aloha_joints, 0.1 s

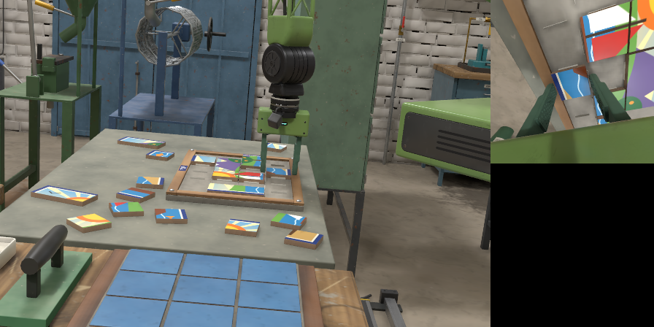R joints 0 56 128 2 -4 -141, 673 -5 11, 0 0 -100, 66 75 0, 60. Torso joints 816. Base. Camera -442 1034 391, 74 -63 -24, -63 -77 8
[0.008, 0.972, 2.233, 0.032, -0.064, -2.465, 0.58, 0.816, 0.000, 0.000, 0.000]

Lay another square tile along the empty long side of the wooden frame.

[0.010, 0.959, 2.232, 0.038, -0.050, -2.465, 0.58, 0.816, 0.000, 0.000, 0.000]
